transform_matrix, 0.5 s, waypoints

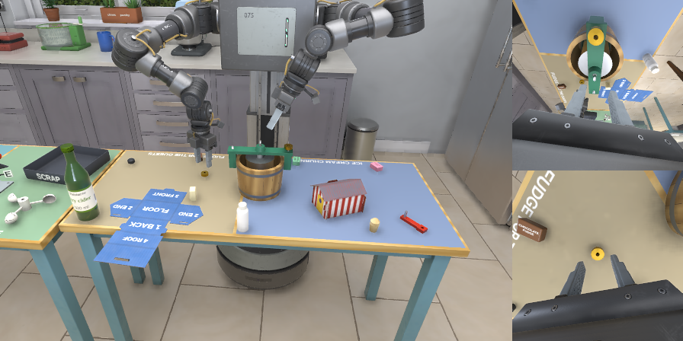R 381 -206 65, 0 0 -100, 51 86 0, 47. L 446 56 268, 4 -43 -90, 99 -9 9, 41. Base. Camera 1457 124 702, -85 -10 -52, -12 99 1
right matrix: -0.859 0.511 0.000 0.381 0.511 0.859 -0.001 -0.206 -0.001 -0.001 -1.000 0.065; gripper: 0.047
left matrix: 0.120 0.992 0.041 0.446 0.897 -0.091 -0.433 0.056 -0.426 0.088 -0.900 0.268; gripper: 0.041
base: 0.000 0.000 0.000

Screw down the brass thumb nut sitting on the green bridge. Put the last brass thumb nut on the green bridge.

left matrix: -0.453 0.891 -0.004 0.435 0.878 0.446 -0.173 0.087 -0.152 -0.082 -0.985 0.280
